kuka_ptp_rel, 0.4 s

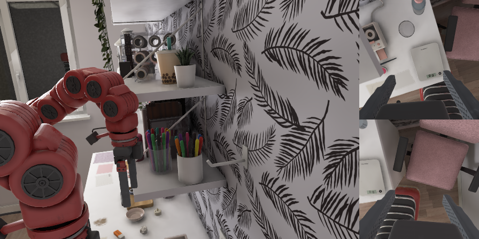R joints 48 37 -29 5 21 -40 20, 655 -169 1180, 0 0 -100, 0 -100 0, 80. L joints 48 37 -29 5 20 -40 20, 655 169 1178, 0 0 -100, 0 -100 0, 80. Torso joints 772. Camera 824 -449 1539, -4 96 -26, 100 3 -6

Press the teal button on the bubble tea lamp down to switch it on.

R: PTP_REL {A1 -0.73, A2 0.11, A3 0.59, A4 0.05, A5 0.22, A6 -0.25, A7 -0.19}
L: PTP_REL {A1 -0.94, A2 0.10, A3 0.67, A4 0.05, A5 0.15, A6 -0.25, A7 -0.18}
SET_torso({t1 36.6})
